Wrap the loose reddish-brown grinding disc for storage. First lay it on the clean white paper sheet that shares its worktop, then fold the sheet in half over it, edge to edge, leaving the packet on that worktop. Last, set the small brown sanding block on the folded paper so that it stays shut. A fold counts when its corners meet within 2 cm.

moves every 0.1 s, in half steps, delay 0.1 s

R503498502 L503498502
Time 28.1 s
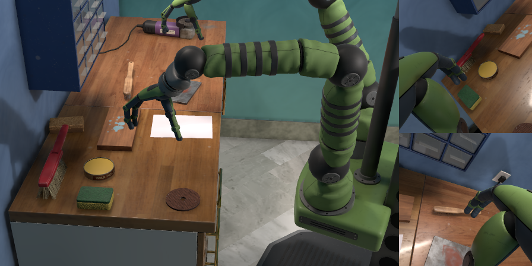C532 R492689713500600500410500544118t515472641i523610644m506610644e608652718 L479696567500600500590500456118t515527641i523390644m506390644e595644564

Lt508495502i500496499m500499500
Lt539471504i501482494m500490500
Lt568432490i502470487m499466495
Lt562399464i503458473m499457490
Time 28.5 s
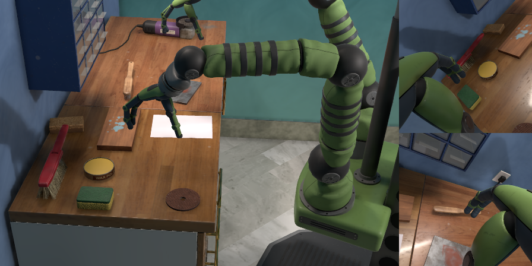C532 R492689713500600500410500544118t515472641i523610644m506610644e608652718 L479696568500600500590500456109t560496644i524371637m506374644e595644564

L503496499t515390445m498458481
Lt478419455m499473482
Li501494493m499485487
R503498499 Lm500493493
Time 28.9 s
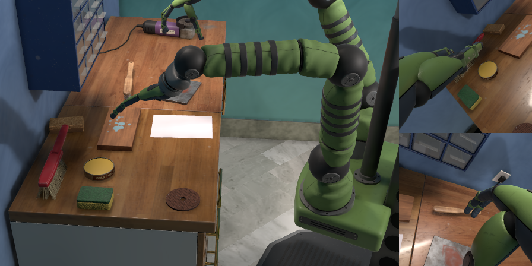C532 R492689713500600500410500544118t515472641i523610644m506610644e608652718 L479696567500600500590500456033t571382586i527340614m504329622e595644564

Lt492496499
Rt508505502i500504499m500501500
Rt539529504i501518494m500510500
Rt568568490i502530487m499534495
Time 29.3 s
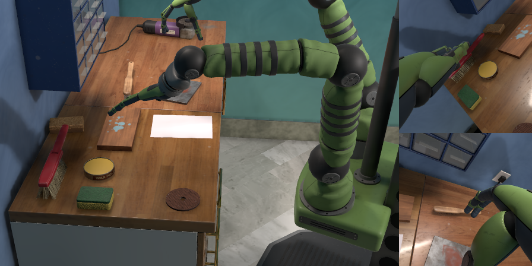C532 R492689713500600500410500544118t530481644i523617642m506614644e608652718 L479696567500600500590500456031t563378585i527338612m504326619e595644563

Rt562601464i503542473m498543490
R503498502t515611445m498542481
Rt478581455m499526483
Ri501507493m500515487
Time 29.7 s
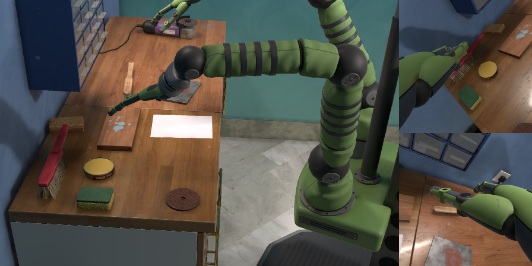C532 R492689713500600500410500544040t582608591i527659616m504667626e608652718 L479696567500600500590500456031t563378585i527338612m504326619e595644563

Rt483513495m500507493
Rt492504499
R505502496500498500500 L505500499
R505506487500492500500 L509506496499502502500
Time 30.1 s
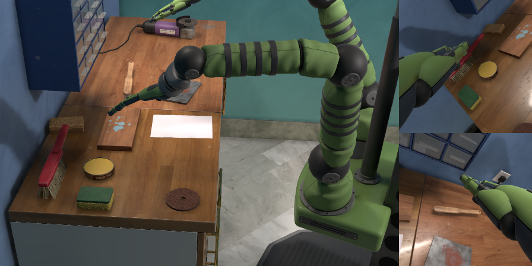C532 R492689713500600500410500544031t564622585i527663612m504674619e608652718 L479696567500600500590500456031t563378585i527338612m504326619e595644563

R507516472501484498500 L515514490497504501500
R509528454502474497500 L520522486495506501500
R513540435502466497500 L526530480495508501500
R515548420501458494500 L532538475492510502500
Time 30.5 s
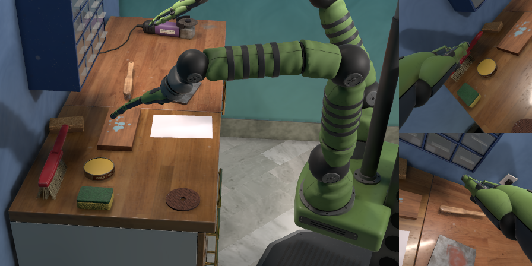C532 R493693707502600501406501533031t563622585i527663612m504674619e609652719 L481699565500600498589499454031t563378585i527338612m504326619e597644563

R517552413501454494500 L537544469492512502500
R517554410501452494500 L542550465489514503500
R518556408501450494500 L545554464489516503500
R518556408501450494500 L546556462489516503500
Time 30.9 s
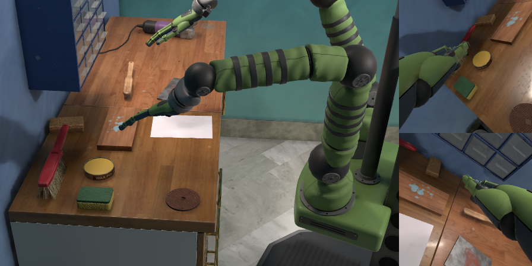C532 R495701694505600503400504509031t563622585i527663612m504674619e610652719 L487707560498600493585498447031t563378585i527338612m504326619e602644562

R519558406502450492500 L546554462491516504500
R518558408502452492500 L546556462489514503500
R516556407501452494500 L546556462489514503500
R518556408501452494500 L546556462489514503500
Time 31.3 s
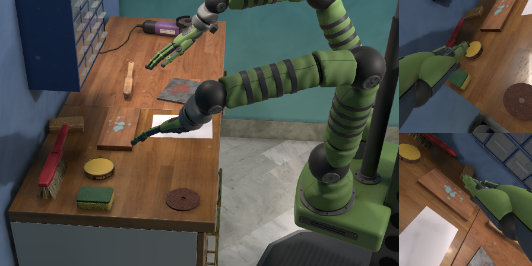C532 R497711679508599507402509482031t563622585i527663612m504674619e606653718 L494716553495599488581496441031t563378585i527338612m504326619e606645561

R518556408501450494500 L546554462489516503500
R518556408501450494500 L546554462489516503500
R518556408501450494500 L545554464490516501500
R516556407501452494500 L545556464490514501500
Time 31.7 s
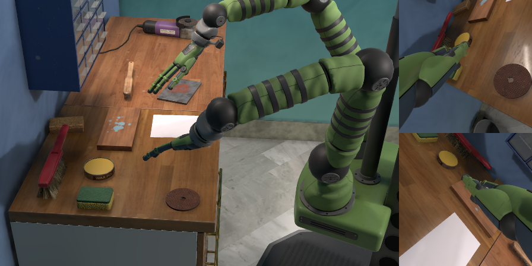C532 R500720665509599510411512456031t563622585i527663612m504674619e601657717 L500725547493598482575494434031t563378585i527338612m504326619e610645560

R519556406501452494500 L546556462490514501500
R518556408501450494500 L546554462489514503500
R518556408501450494500 L544556461489516503500
R518558408502450492500 L546556462489516503500
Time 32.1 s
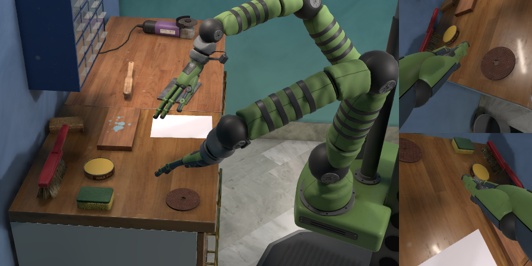C532 R502729650509599514426516434031t563622585i527663612m504674619e593662714 L507734540490597478570491429031t563378585i527338612m504326619e613646559

R519558406502452492500 L544556461489516503500
R519556406502452492500 L546554462491514504500
R519556409503452495500 L542550465491514504500
R518556408501452494500 L537546469492512502500
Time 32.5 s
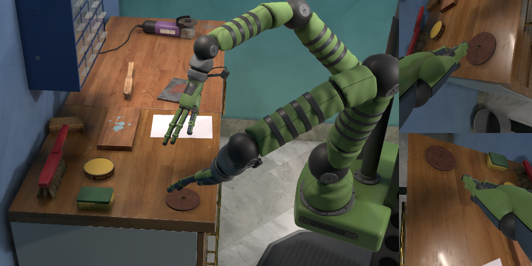C532 R504738636509598518447520418031t563622585i527663612m504674619e584669708 L513743534486595473564488424031t563378585i527338612m504326619e616647556

R517550417501456494500 L534540474493510500500
R514540434500464496500 L527530479493508500500
R510528452501474498500 L521522485495506501500
R510518468501482498500 L515514490e498500499
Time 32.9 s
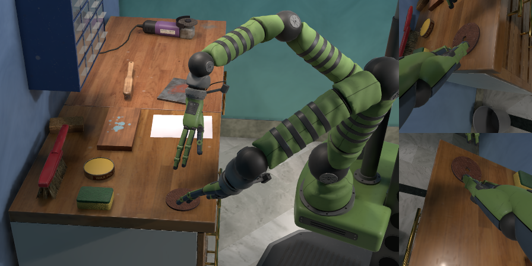C532 R506745624508598521466522409031t563622585i527663612m504674619e577677701 L517749530484594471560486421031t563378585i527338612m504326619e617648555

R507510481 L511508493e496498502
L507504497500502500500
hold
hold
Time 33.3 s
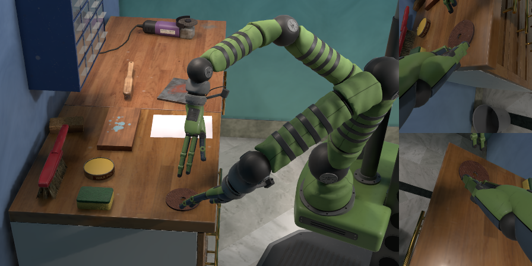C532 R507747622507597521470523407031t563622585i527663612m504674619e576678699 L518750529484594470559485421031t563378585i527338612m504326619e617648555

R502498501
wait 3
R503496502 L504496500
L506494501
hold
hold
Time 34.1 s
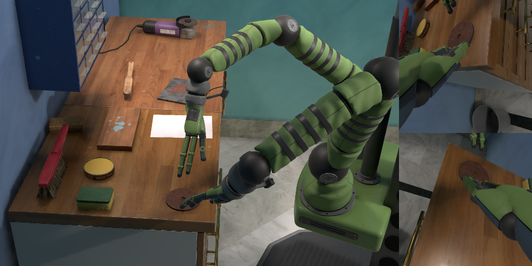C532 R507747622507597521470523407031t563622585i527663612m504674619e576678699 L518750529484594470559485421031t563378585i527338612m504326619e617648555

hold
R503500502 L502500501
R503510499 L501510505
R505522496 L502522508
R506534494 L503534511
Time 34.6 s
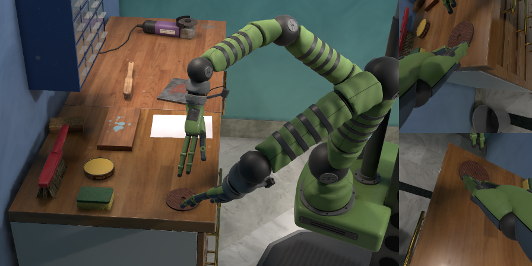C532 R507747622507597521470522407031t563622585i527663612m504674619e576678699 L518750529484594470559485421031t563378585i527338612m504326619e617648555

R506538494 L503536511
R505532496 L502532508
R504524498 L501524505
R504518498 L501518505
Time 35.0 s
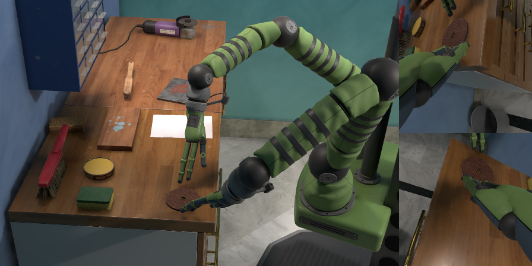C532 R507753621507597521470523407031t563622585i527663612m504674619e575680699 L518756531484594470559485421031t563378585i527338612m504326619e614648554

R504514498 L502514504
R505510491 L501508510
R505504487 L500504516
R506502482 L500500519
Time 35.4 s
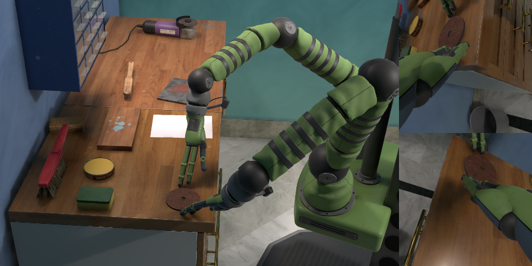C532 R508755620507597521470522407031t563622585i527663612m504674619e575680699 L518758531483594471559486421031t563378585i527338612m504326619e614648553

R506502482 L499500518
Rm501502498 L499500513
R505502491m502503496 L498500511m503497497
R504500493m503504495 L500496507
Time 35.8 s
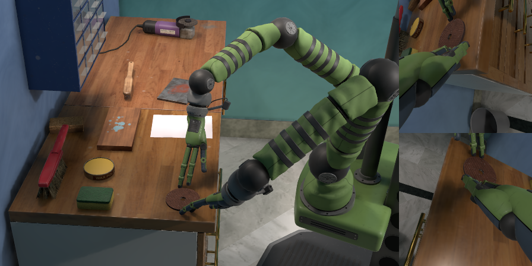C532 R508755618507598520469521407029t563622585i527663612m502670623e575680698 L518758534483594471560486421030t563378585i527338612m502328621e614648553

R503494495m503505494 L500492507m504496496
R505488496 L501484503m503497496
R505480496m504507492 L502478501m503499497
R505474496m504508491 L503474502i500499500m503499497
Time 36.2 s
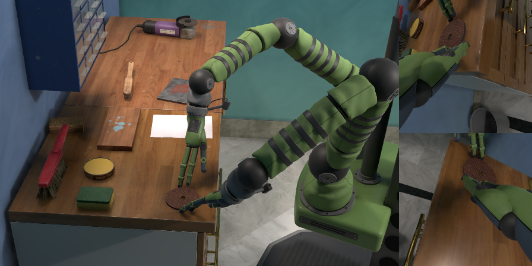C532 R508754618507598520469522407029t563622585i527663612m503670623e575680697 L518757534484594471560486421030t563378585i527339612m504327620e614648554

R505472496m504506493e499502497 L502472504m503496495
R505476496m504506493 L504478505
Rm504506493
hold
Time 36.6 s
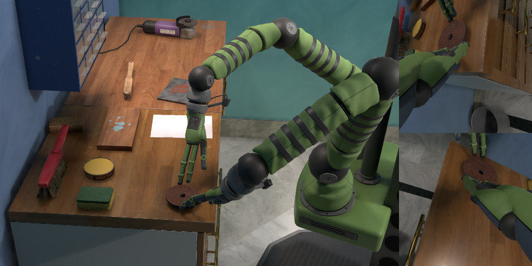C532 R508751618508597522469523408030t563622585i527663612m503672621e575680697 L518754534484594470560485421030t563378585i527339614m504328620e616648555

Rm504507492 Li499498498m503497497
Li499498497
R505496496m505507492 Lm503496496
Li500497496m503495494
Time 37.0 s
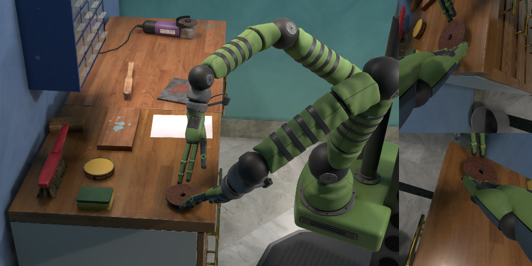C532 R508751618508597522469523408031t563622585i527663612m503673619e575680697 L518754534484594470560485421029t563378585i527339614m504328621e616648555

Rm505507491 Li500497497m504494493
Rm505504494
Rm506503495 Li500497497m504494493
R503496507m506506491 L499496518i500497497m504494493
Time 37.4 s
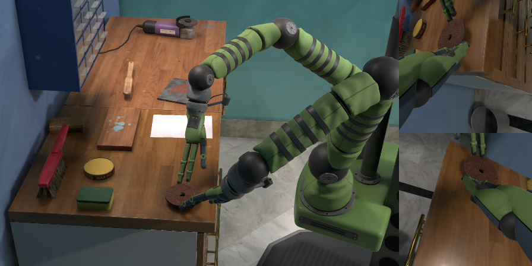C532 R508751618508597522468523408031t563622585i527663612m504672621e575680697 L518754534484594470560485421031t563378585i527338613m504327620e616648555

R500496523 L495496532i500497497
R495494551m504510486 L492496560i500497496
R490494575497496501500m504510485 L487498588i500499499m504495494
R485494598m503510485 L483498611i500502502m504497495
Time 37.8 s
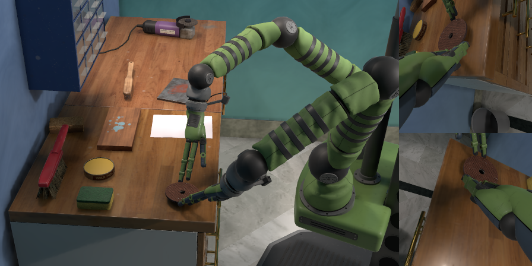C532 R507751623508597522469524408030t563622585i527663612m505671623e576679702 L517754538484594470560485422032t563378585i527338613m504325618e616648556

R482494613m503510484 L482498624i500497496m505497495
R482494620m503510484 L480496630i500500499m505500499
R482496624m503508485 L481496633i500497496m505494491
R482496624m503510485 L480496635i500496494m504493489
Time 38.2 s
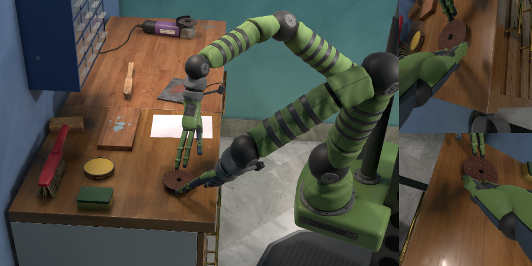C532 R504751640507597522469523408032t563622585i527663612m504674616e577678714 L514754556484594470560485422028t563378585i527341616m504330624e615646560

R482496624m504506492 L478498634i500494491m504491487
R480496623 L479498637i500494492m504491487
R480496623m505505495 L480496635i500496496m504492486
R482496624m506506495 L479496637i500495495m504492487
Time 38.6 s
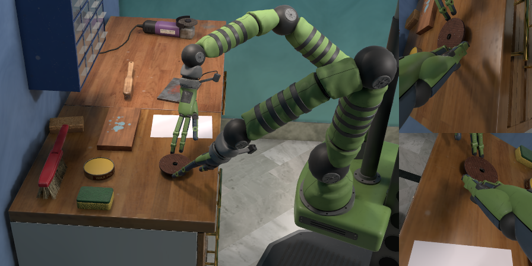C532 R500751661507597521468523408032t563622585i527663612m503674615e580678726 L510754576485594469560484422030t563378585i527338611m505328621e609644564

R482494624 L479494637i500497496m504493488
R483494622m506510488 L479496637i500497496m504494490
R481494621m506508491 L479496637
R481496621m507507492 L479496637m504495493
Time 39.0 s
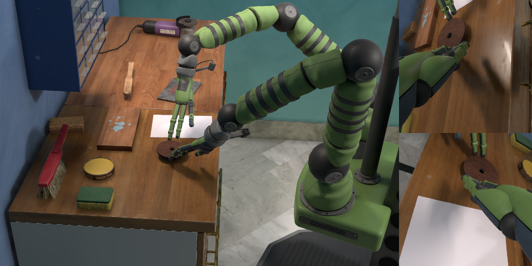C532 R497751681508597521468523408032t563622585i527663612m503675617e582680735 L507754596485594469560484422031t563378585i527337610m504327616e602642569

R481496621m507505493 L476496637e431496533
R481496621m507505492 L477496636m504494495e425502525
R482496620 L478498634502504501500
R482496613m505507491 L479500629i501497497
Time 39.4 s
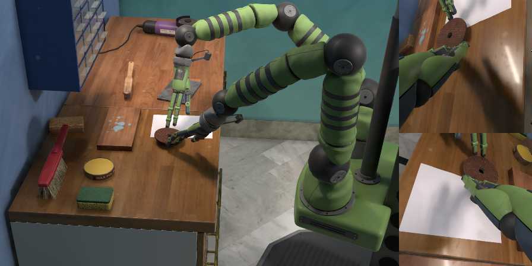C532 R493751700508597522468523408031t563622585i527663612m505673619e583683742 L503754615485594469560484422032t563378585i527337610m504325615e592642574

R482498604m504506493 L480500619m504496496
R487506581 L483506595
R493516551 L488512567i501498498m503497496
R497520524m504507492 L493516540m503497497
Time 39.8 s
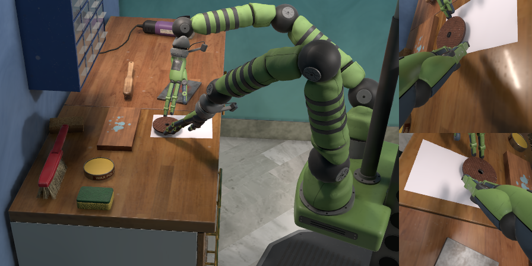C532 R490752717508597521469523408030t563622585i527663612m505672620e583687747 L500755632485594469560484422033t563378585i527336610m505325616e575648567

R500516507m504507491 L498514522i501498498
R502508504m504508490 L500508507i501498498m503497498
R502502504m504509490 L504502498
R502498508m503508491 L503498490
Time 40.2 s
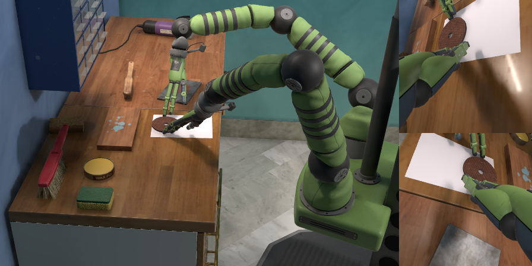C532 R490754720508597522468523408031t563622585i527663612m505673620e583688748 L500757635485594470560485422032t563378585i527337612m505325618e570649565

R499494509m503507491 L504494489i501499499m502496495
R500492512m502506492 L504492486
R499490513 L504490486m501496495
R500492512m500501498 L504492489i499502501
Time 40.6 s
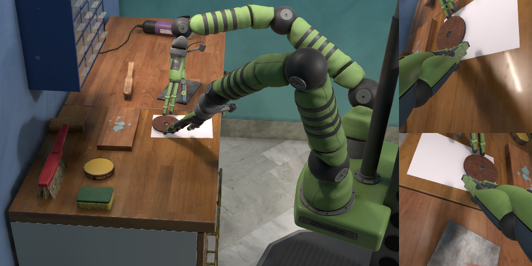C532 R489754721507597521470523407035t563622585i527663612m507680611e583689748 L500757633484594470559485421034t563378585i528336610m506323616e574648567

Rm499497504 L502494492i499502502m499500499
Rm498494508 L502496497499500502500m498502503
Rm498495507 Lm498502502
Rm498496505
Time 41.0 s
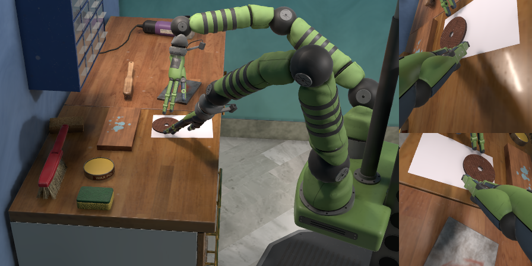C532 R489753723507597521470522407033t563622585i527663612m506677616e583689748 L500756632484594470559485421032t563378585i527338612m505324617e576647567

Rm499498502
L503498499m500498498
R504492500 L505494496m500499498
R510480503 L510486487501502498500m500498497
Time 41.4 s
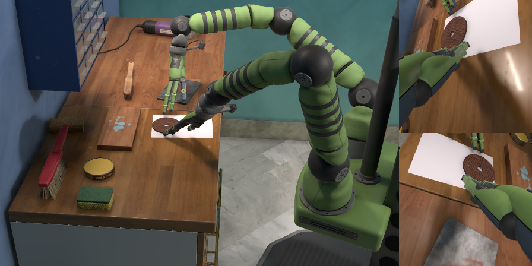C532 R489753723507597521470522407031t563622585i527663612m504674619e583689748 L500756632483594470559485421031t563378585i527338612m504327621e576647567

R521468501500504500500 L514480480504504498500
R540472491500508500500e535468519 L515482479508510495500m500497496
R558482481500512500500e551456524 L512490479512514496500
R570492472500514500500e562450525 L509500482516518493500
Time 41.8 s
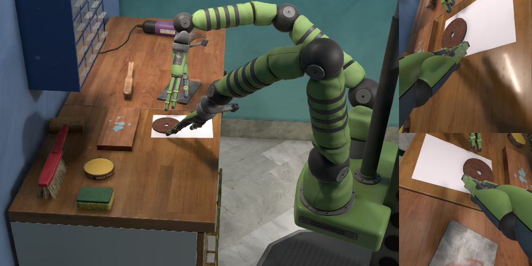C532 R494750722508597521467522408031t563622585i527663612m504674619e587684750 L502754629484595473556486418030t563378585i527338612m504329623e584643572

R577498469500514500500e565446520 L509506482517520494500
R579498466500516500500e565446516 L510512483519522492500
R582500465500516500500 L511514481519524492500
R588500462501518498500 L514518480520526491500
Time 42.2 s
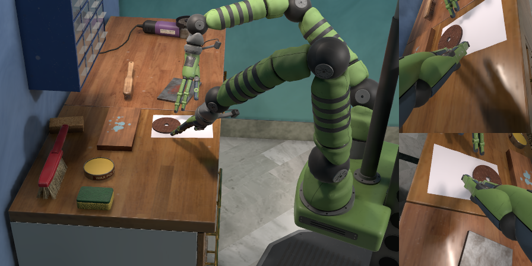C532 R505749717509597521460523411031t563622585i527663612m504674619e598676753 L503756627486598484546492411030t563378585i527338612m504329623e586644571

R596502457501518498500 L515520479522528490500
R607502454501522498500 L516524477525530489500
R613502451500522500500 L514526476527532490500
R617502449500524500500 L514526476528532491500
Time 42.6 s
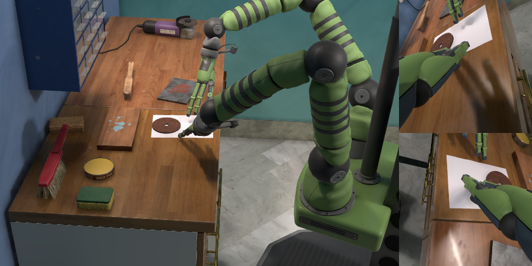C532 R521750710512597520450524416031t563622585i527663612m504674619e610665752 L506760624491600498531501405029t563378585i527338612m504329623e583645568

R613502451500522500500 L513526478527532490500
R598502456500520500500 L512522479524528491500
R579502466501516498500 L509518485519522492500
R551510477 L508516491512514496500
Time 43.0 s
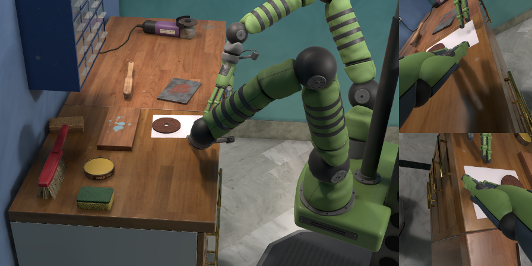C532 R537750702514597519441524423031t563622585i527663612m504674619e623656748 L508764621496599513516513402029t563378585i527338612m504329623e576648565

R528520489 L504514498
R512522496498502499500 L503512502
R504520500 L502508504
R502512501 L502504504
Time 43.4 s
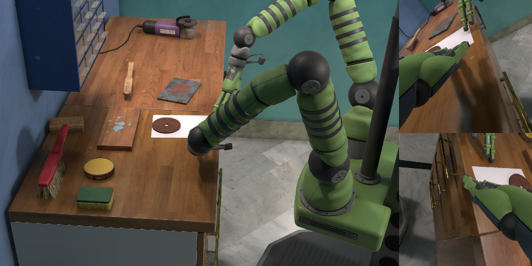C532 R540753701515597519440524424031t563622585i527663612m504674619e624656747 L508766621498599516513516402030t563378585i527338612m504329623e573649563

R502510501 L502502504m500497496
Lm500496495
hold
Lm500496494
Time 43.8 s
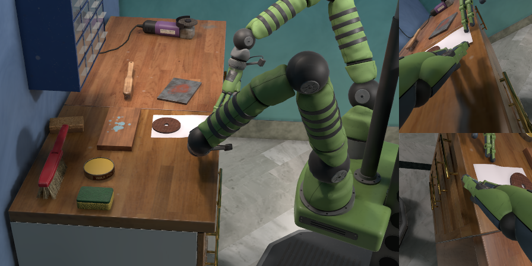C532 R540755701515597518440523424032t563622585i527663612m504674618e624656748 L508767622498599516513516402030t563378585i527338612m504329623e573650563

L502500501m500496494
Lm500496493
Lm500496493
Rm499499501 Lm500496492
Lm500495491
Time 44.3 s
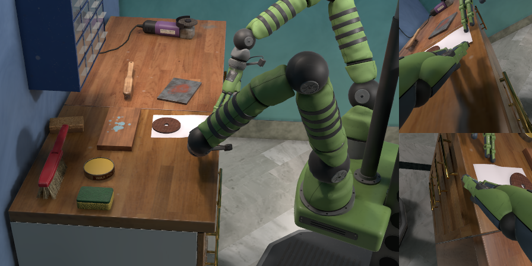C532 R540755701515597518440523424032t563622585i527663612m505674618e624656748 L508767622498599516513516402031t563378585i527338612m504326619e572650563

Lm500497496
Rm499499502 Lm500501502
Lm500503505
Rm499498502
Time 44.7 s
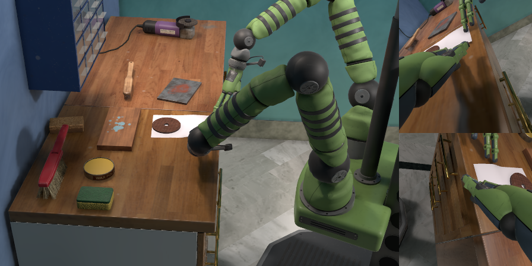C532 R540755701515597518440523424032t563622585i527663612m504675618e624656748 L508767622498599515513516402032t563378585i527338612m504325618e572650563

L503500499
hold
hold
R496500500 L500498500
R490500501
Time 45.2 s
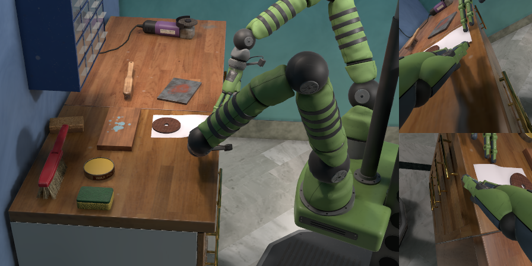C532 R540755701515597518440523424032t563622585i527663612m504674618e624656748 L508767622498599515513516402031t563378585i527338612m504326619e572650563

R484500500 L499498502
R481500500
R479500499 L501500503
R481500500 L501498505
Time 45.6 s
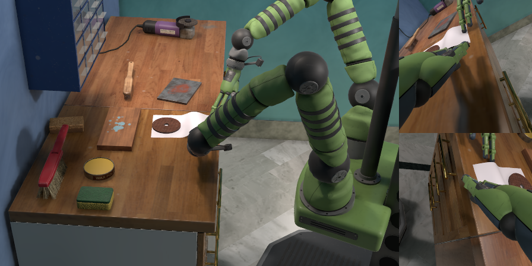C532 R538755701515597518440523423031t563622585i527663612m505674619e621657748 L508767622498599515513516402031t563378585i527338612m504326619e572650563

L501498517
L500498531
Rm499498502 L501498540
R502500501 L502498543
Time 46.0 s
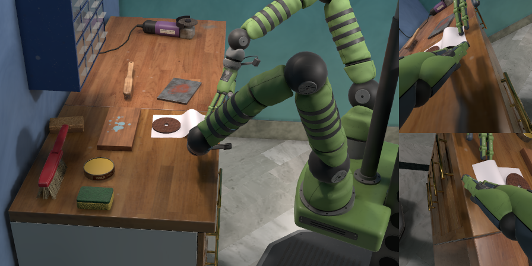C532 R535755701515597518440523423031t563622585i527663612m505674619e620658748 L508767625498599515513516402031t563378585i527338612m504326619e571650563

R511496502502500501500 L506498534500498500500
R520490502499500502500m498499502 L507496523500496500500
R537494501494502506500 L512496512500494500500
R549500499487500511500 L516494505500494500500
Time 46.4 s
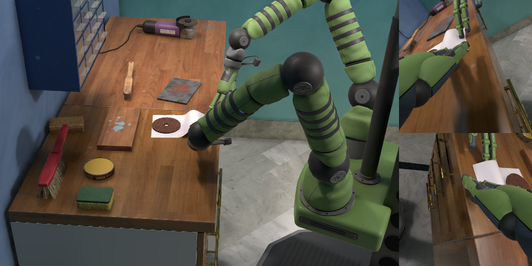C532 R537754701514597517440522423031t563622585i527663612m503673620e623657748 L508767630498599515514515402031t563378585i527338612m504326619e570650564

R556516496482500515500m501500499 L519490504502494501500
R552526494478496517500m501501498 L521486503502494501500
R537536489478496517500 L520480505500494500500
R518538490479494515500 L520478505500494500500
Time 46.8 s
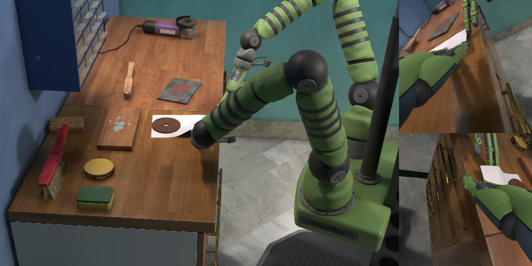C532 R544757700506599508439510421031t563622585i527663612m504673619e632656752 L511766630497599516518516403031t563378585i527338612m504326619e574648565

R505528491484496511500 L516480505
hold
hold
hold
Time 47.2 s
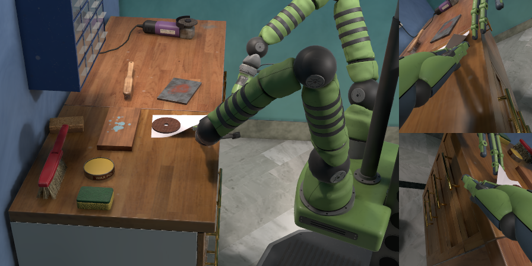C532 R545761698500600500440500420031t563622585i527663612m504674619e632659757 L513763631497599515520516403031t563378585i527338612m504326619e578647566

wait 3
R503500499
hold
hold
R478508501495498504500 L505498503500498500500
R457510505491494507500 L507498504500496500500
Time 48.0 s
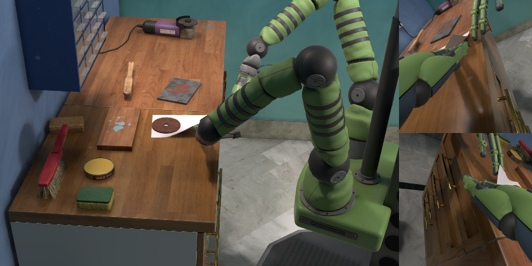C532 R545761698500600499441499419031t563622585i527663612m504674619e631659757 L513763631497599516520516403031t563378585i527338612m504326619e578647566

R445494518488490509500 L509498505500494500500
R446468533489486507500 L509496505500492500500
R442448547491482507500 L510484503496490500500
R432442555496478502500 L511472504492486498500
